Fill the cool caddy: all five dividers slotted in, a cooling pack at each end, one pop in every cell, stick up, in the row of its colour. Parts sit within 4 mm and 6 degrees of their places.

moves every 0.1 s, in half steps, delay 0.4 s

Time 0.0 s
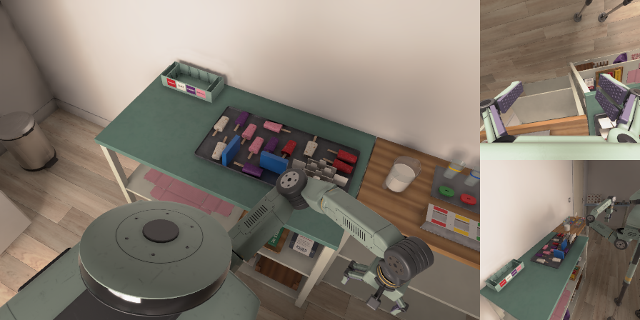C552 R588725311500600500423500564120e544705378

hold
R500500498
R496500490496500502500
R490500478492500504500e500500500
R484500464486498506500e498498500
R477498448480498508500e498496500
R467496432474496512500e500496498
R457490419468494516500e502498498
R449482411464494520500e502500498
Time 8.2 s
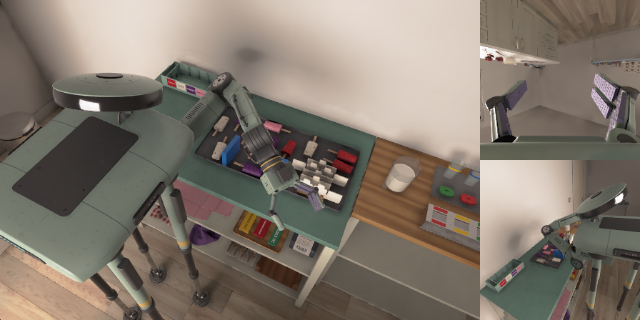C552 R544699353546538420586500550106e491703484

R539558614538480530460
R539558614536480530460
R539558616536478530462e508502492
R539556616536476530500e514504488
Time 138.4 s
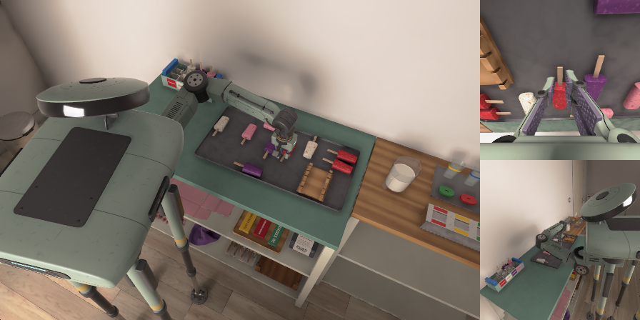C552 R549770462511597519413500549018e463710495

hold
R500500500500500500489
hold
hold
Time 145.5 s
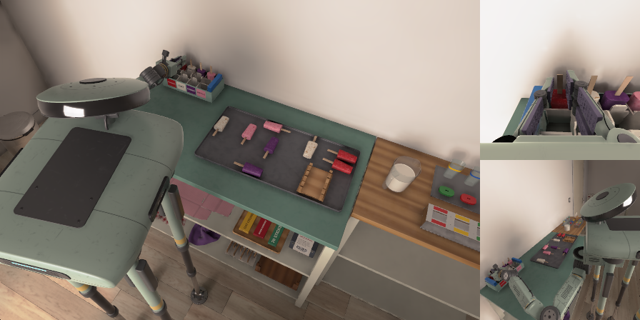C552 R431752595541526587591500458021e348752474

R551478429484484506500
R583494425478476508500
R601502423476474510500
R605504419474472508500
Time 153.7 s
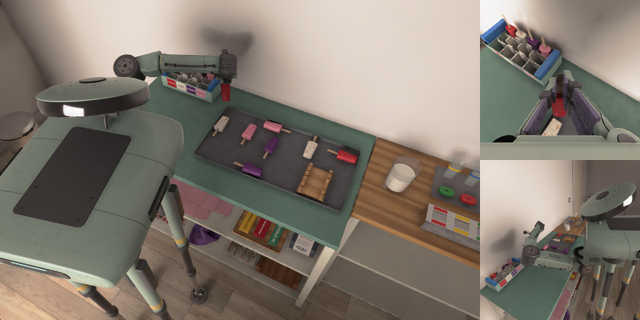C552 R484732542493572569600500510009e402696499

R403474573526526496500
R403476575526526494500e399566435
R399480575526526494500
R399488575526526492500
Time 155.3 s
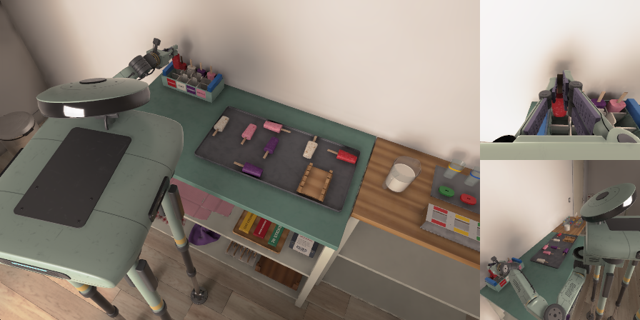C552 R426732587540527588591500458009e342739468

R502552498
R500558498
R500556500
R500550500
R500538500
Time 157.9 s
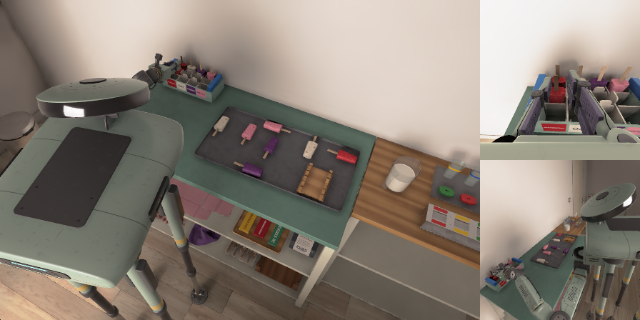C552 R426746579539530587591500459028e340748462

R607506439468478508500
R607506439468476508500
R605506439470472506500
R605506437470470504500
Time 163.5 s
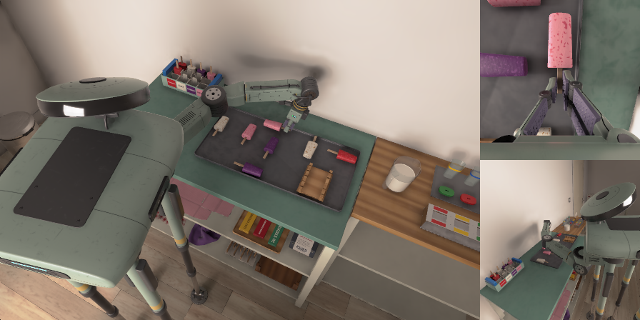C552 R556769501480598509541500591009e479720487

R419470555498440486500e395478549
R417470557500440482500e385484547
R417468559504442478500e378482538
R417464561508446474500e372490530
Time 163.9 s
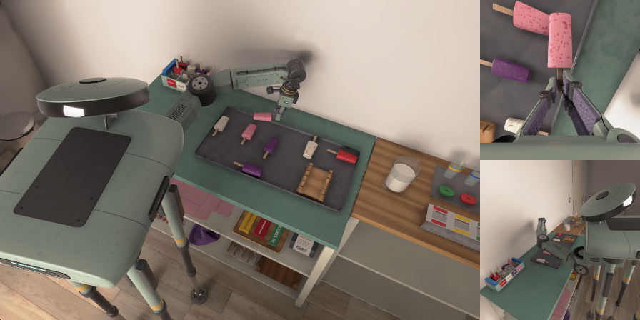C552 R542757511486599501503499600009e462711496

R415460563512448472500
R413458563516450470500
R411458565522452468500
R411454567526456466500e360490484
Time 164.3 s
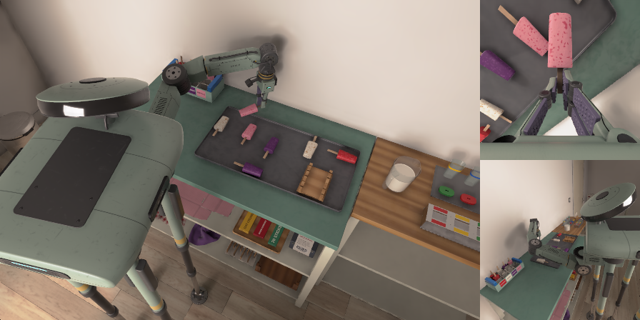C552 R524750524503600502461499592009e435708505

R413452565530462466500e366490472
R409450567538466466500e368496464
R409450567542468467500e377506458
R415450565544474469500e389514455
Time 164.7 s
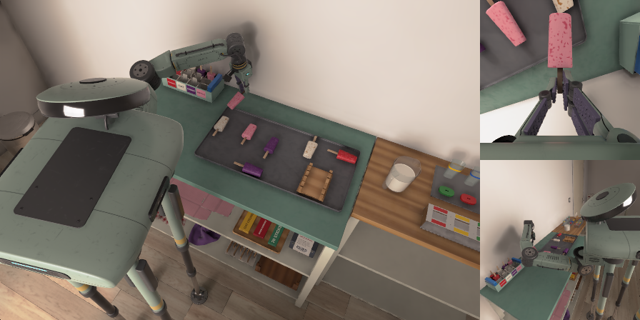C552 R507742535520596519434499575009e413706506

R415450565548478469500e393526451
R419456561550484471500e401542453
R421466559552486471500e411562457
R427488553548488475500e424580463
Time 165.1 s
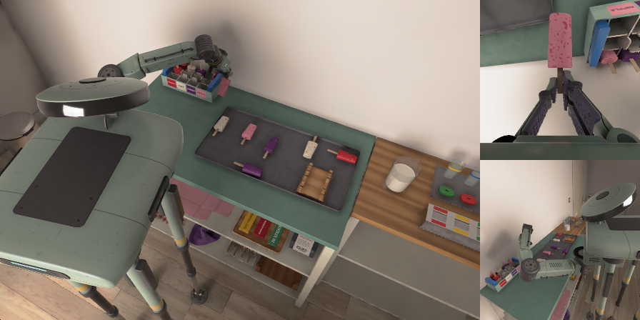C552 R486730552535575556416500554009e379707496

R439512543540492480500e442594471
R460534530528494488500e462584482
R482544514514496494500e482562492
R496536504506498498500e494538498
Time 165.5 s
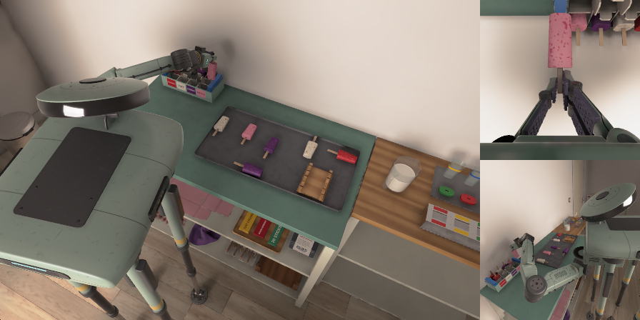C552 R471723563541545580411500545009e364715488

R498524502
R500510500
hold
hold
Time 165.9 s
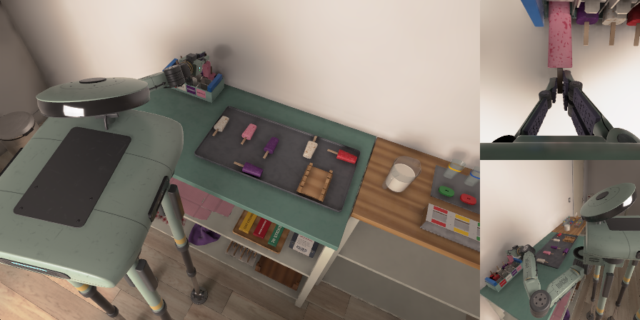C552 R463730568541527587409500542009e355731484

hold
R500508500500500498500
R500522498
R500538498502500498500
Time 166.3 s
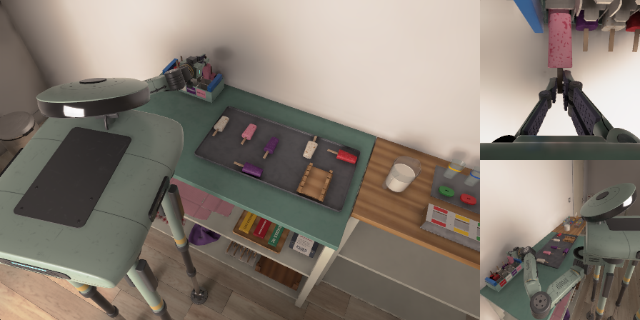C552 R463732568540527588409500542009e355734484

R500550498e494540494
R498558500e494538492
R498558500
R500546500
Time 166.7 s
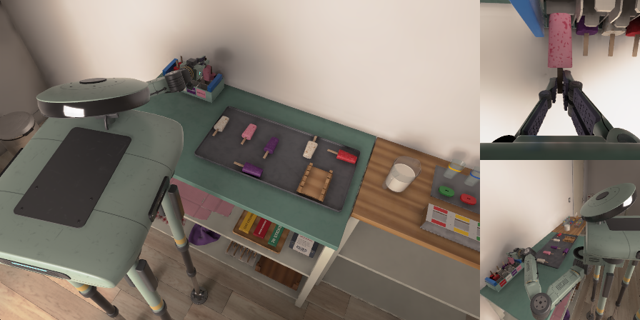C552 R463735567541526588409500542009e355736484

R500536500
R500524500
R500514498
R500508498
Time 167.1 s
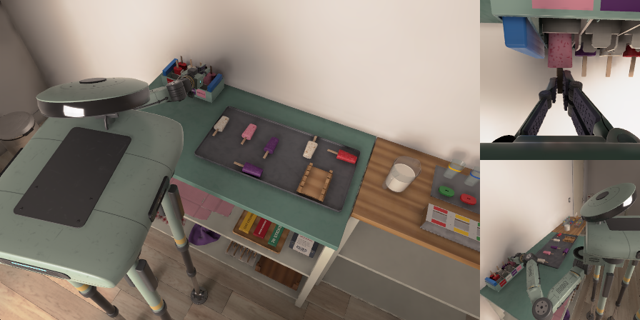C552 R463747567541525588409501542009e354745483

hold
hold
hold
R500500500500500500512
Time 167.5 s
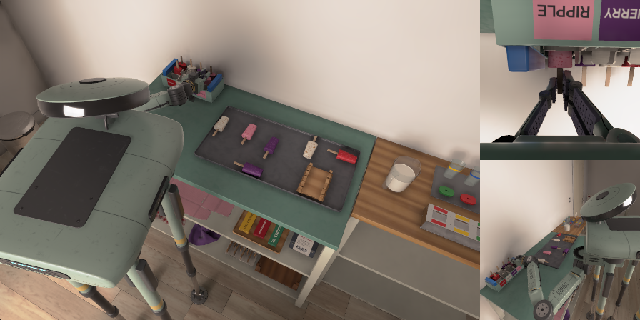C552 R463752567541525588409501542009e355750482

hold
hold
hold
hold
hold
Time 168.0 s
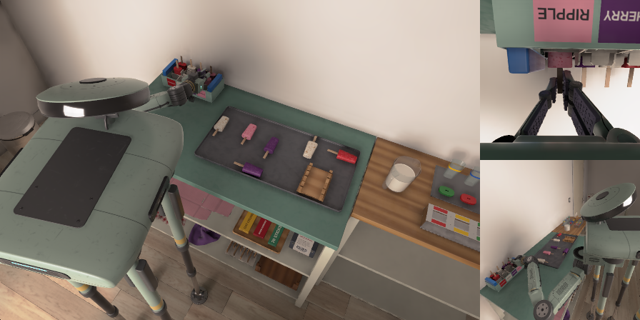C552 R463752567541525588409501542010e355751482

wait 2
R496492492
R494484480498500502500
R497482456490500506500e488454496
R503486434480500510507e490432500
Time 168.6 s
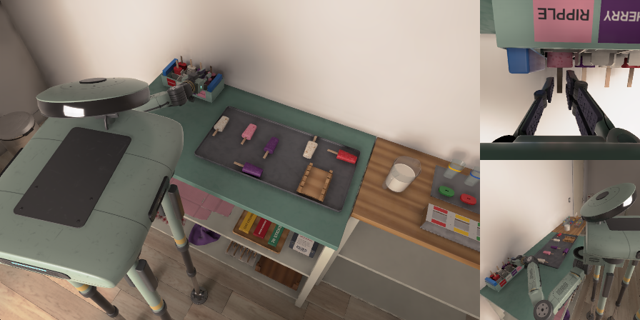C552 R463752567541525588409501542021e355751482

R511494412468500514500e502416510
R521504396458500519500e514402518
R525512388452502523500e534404526
R527516382448502525500e546414533
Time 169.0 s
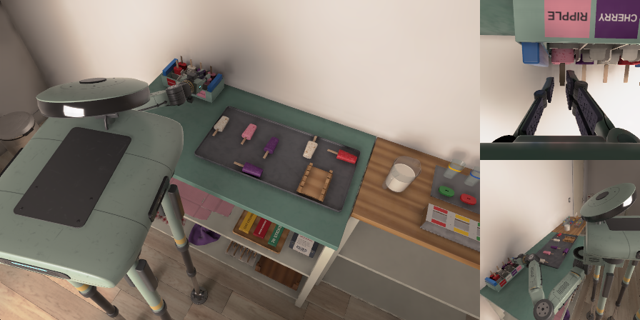C552 R463749559540533586409500542022e353743481

R529516382448500525500e560424539
R529514382448500523500e566434539
R529514382448500523500e572444539
R527512384450500523500e576456539
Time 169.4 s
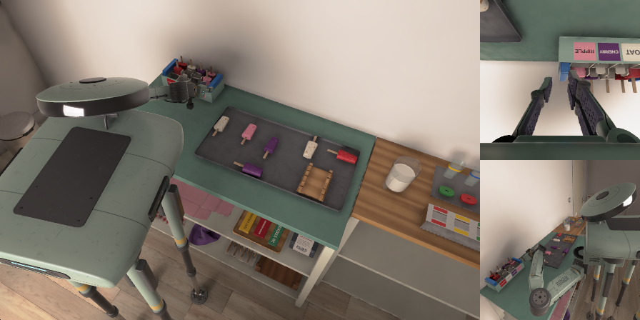C552 R467750538534561572409500542028e356728484

R523516398456500521500e570472535
R519520416462500518500e560486529
R515530442472500512500e542502523
R508534466484500508500e524506514
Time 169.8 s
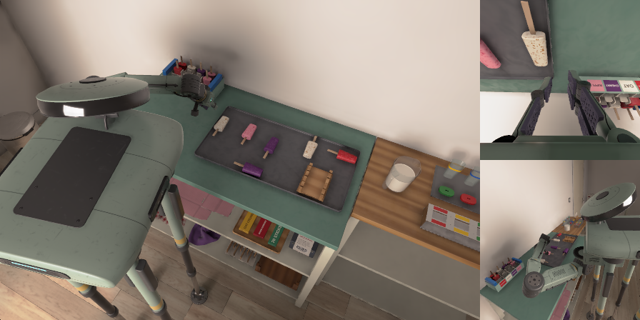C552 R473753513521587544409500542028e368714492

R504530484492502504500
R502520496
hold
R500502500
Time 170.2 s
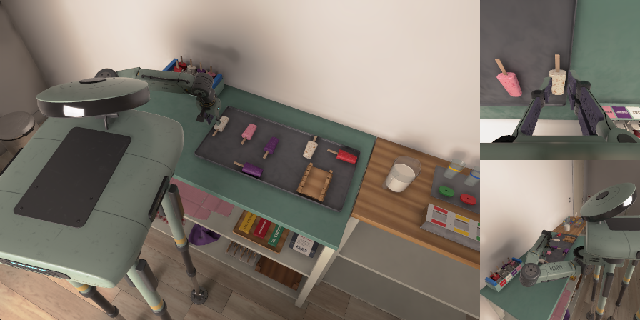C552 R476759497510597522409500542028e381710498

hold
hold
R500514500500498500490
R500528500
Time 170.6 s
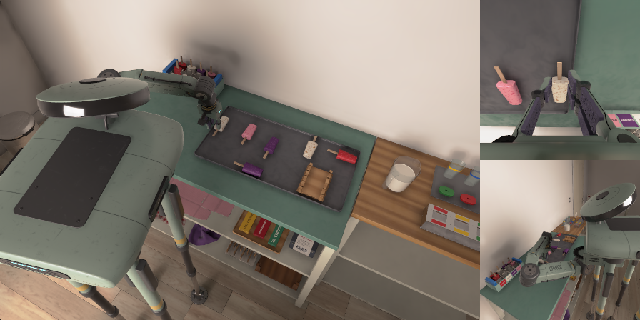C552 R476762496509597521410500543028e382711499

R500538500
R500542500
R500534498
R500522498
R500510500
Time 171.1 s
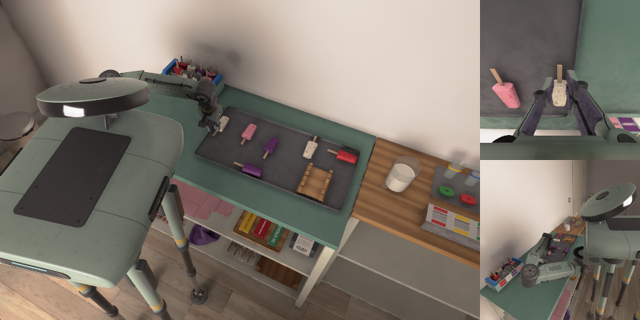C552 R476766497509597521409500542019e382713499

R500504500
hold
R500500500500500500489
hold
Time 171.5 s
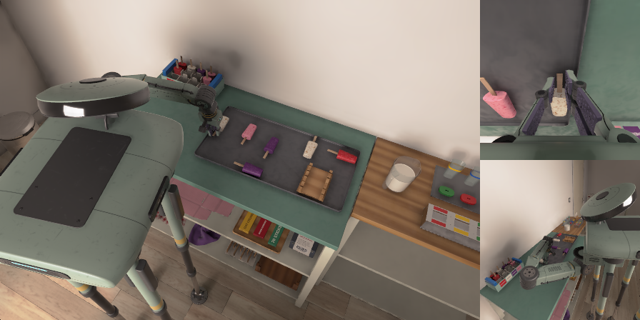C552 R476773496509597521409500542018e382717500

hold
hold
hold
hold
R500500500500500500497
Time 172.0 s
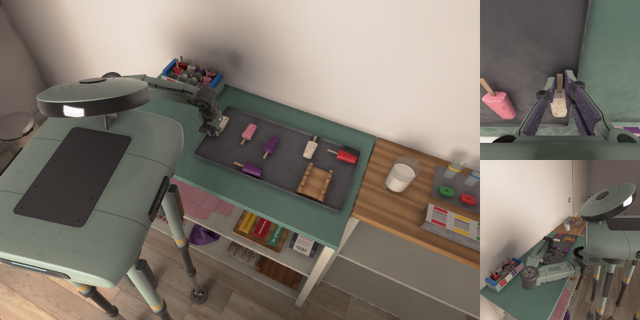C552 R476773496509597521409500542013e382717500

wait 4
R500484500
R500466502498502500500
R496446508498512500500e490482490
R492436520496524502500e484488490
R484446534492542506500e482508494
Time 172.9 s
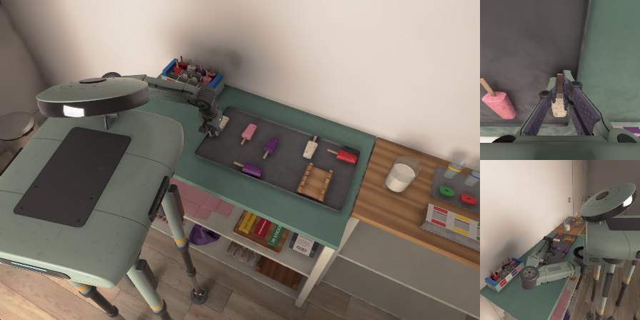C552 R476773496509597521409500542009e382716500

R477466544490556508500e482526498
R475478550490564510500e492528502
R477480550490566512500e500514504
R475480550492566514500e506482498
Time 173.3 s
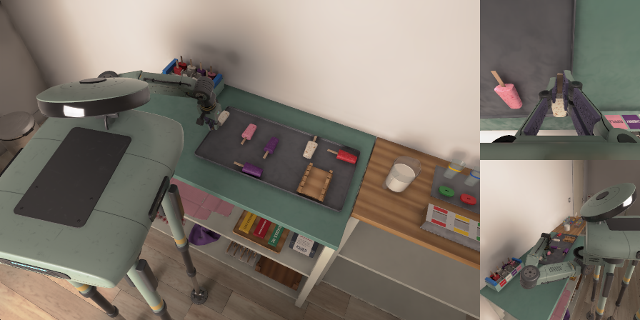C552 R476762498511598518413500550009e380714499

R475480550494564516500e508452492
R473478552496566518500e514448492
R475476550498564518500e524468502
R475476552500564520500e526464500
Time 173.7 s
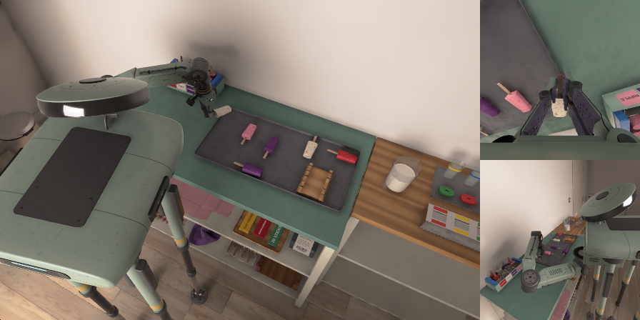C552 R470756510508600504449501586009e378717499

R473476552502564522500e528454496
R473476550506562524500e526462496
R475476552508562524500e524476500
R475474554512562526500e518482500
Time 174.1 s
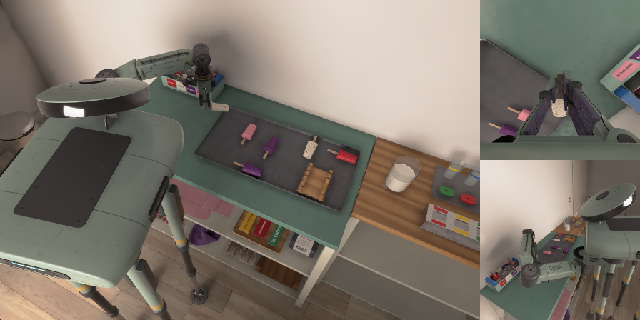C552 R465752519497600499488501599009e381710498

R473474556516562526500e508480494
R473474556518560524500e498480490
R475474554520558522500e484482486
R475472556524558520500e472484480
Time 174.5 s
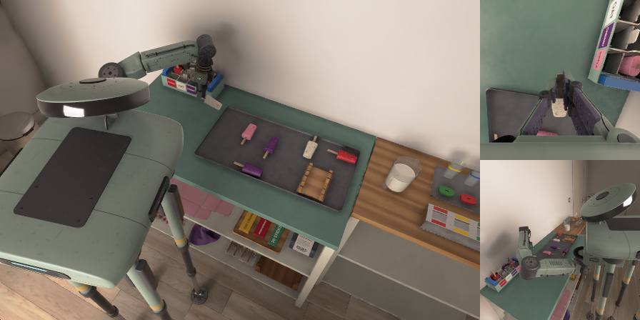C552 R459746532479597508539501592009e388702498

R475472556528558518500e460500482
R475472556532558516500e446510477
R475472558534558514500
R477470558536556512500
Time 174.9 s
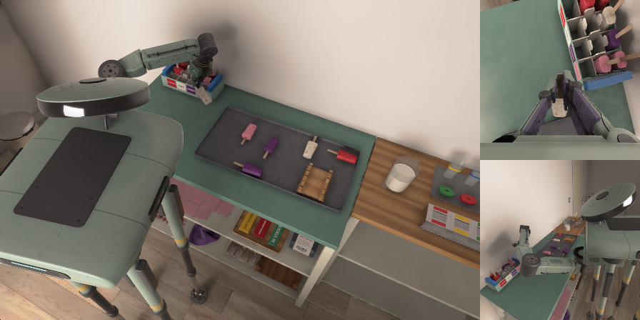C552 R454741542471591529571501570009e387699496

R477468560538554508500e420554471
R475468560540554504500e416576469
R475470560542552501500e415578457
R477468560542550497500e419578449
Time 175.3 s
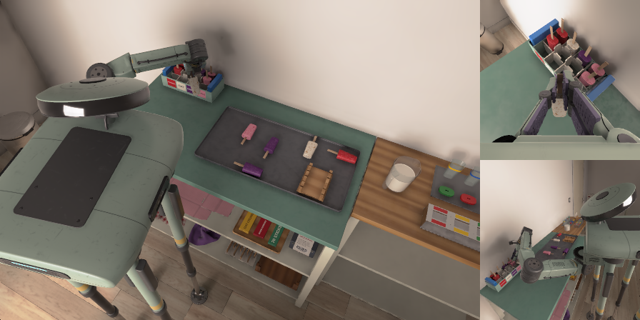C552 R448734556481576562596500530009e372701489

R477468558542550493500e427586447
R477480554538546488500
R479498546534540488500
R488524528522526490500
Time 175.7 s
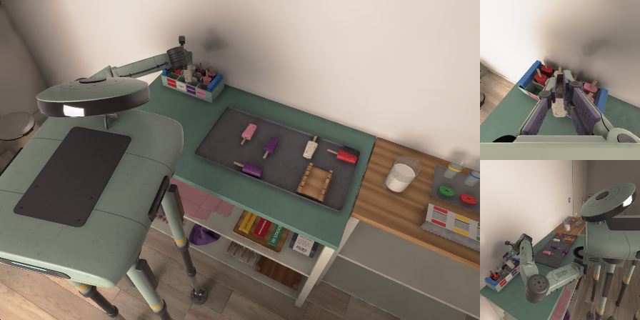C552 R443728568504556582600500495009e359713483

R496544510
R500540502502504498500
R502528502
hold
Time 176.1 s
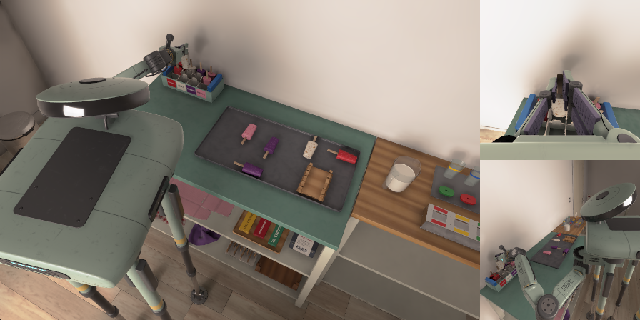C552 R438725580538529588592501461009e346735473

R500506500
hold
hold
hold
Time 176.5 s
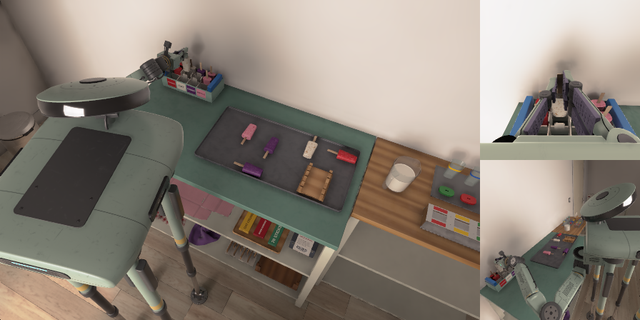C552 R438731580541526587591500458009e345739472

hold
R500508500
R500520498
R500538498
R500550498
R500558500500498498500
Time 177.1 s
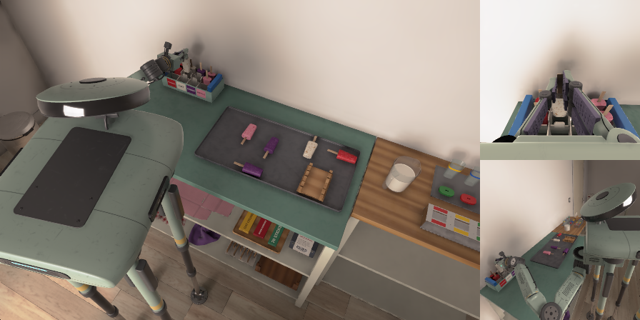C552 R438733580541527587591500458009e345740472

R500556500
R500550500500500500500
R500538500
R500524500
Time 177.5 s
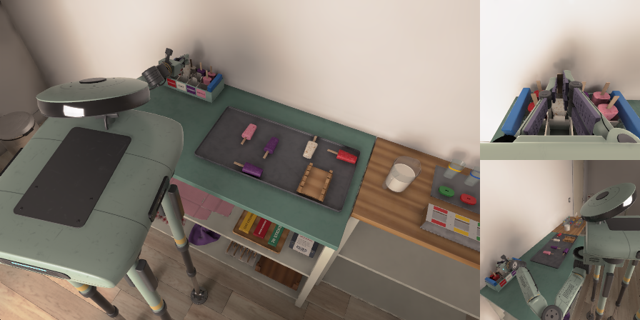C552 R438741580540527588591500458009e345746471

R500514500
hold
hold
hold
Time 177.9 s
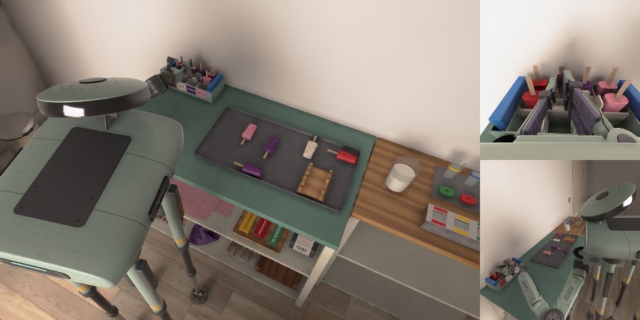C552 R438751580540526588591500458009e346754470

R500500500500500500512
hold
hold
hold
hold
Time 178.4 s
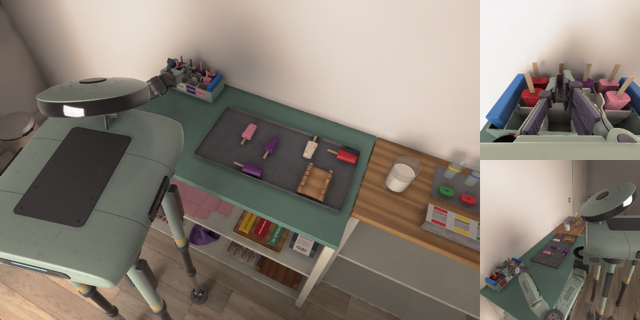C552 R438752580540526588591500458009e346755469

hold
hold
hold
R496492490
